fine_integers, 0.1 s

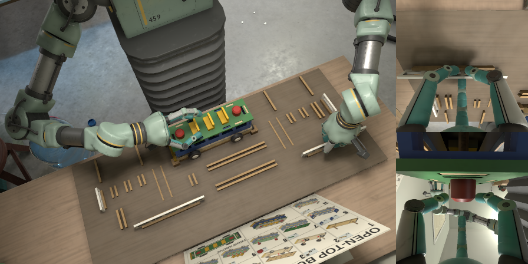R 375 -50 157, 1 94 -34, -87 18 46, 57, tips 0 -37 146, 32 19 147, -31 18 146. L 562 309 47, 0 0 -100, 49 -87 0, 15, tips 0 15 147, 13 -7 147, -13 -8 147. Base. Camera 781 -131 914, -44 9 -89, 38 92 -9
37536,-4967,15687,-10899,18894,13132,5735,0,-3684,14634,3194,1863,14661,-3137,1807,14648,56181,30862,4687,30382,7959,-20,1457,0,1541,14656,1292,-737,14715,-1348,-781,14699,0,0,0

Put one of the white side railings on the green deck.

39422,-6951,18311,-12137,19877,12298,5739,0,-3711,14631,3234,1904,14654,-3227,1809,14646,56199,30869,4693,30380,7960,-20,0,0,1041,14656,792,-437,14715,-848,-481,14699,-4,3,-1
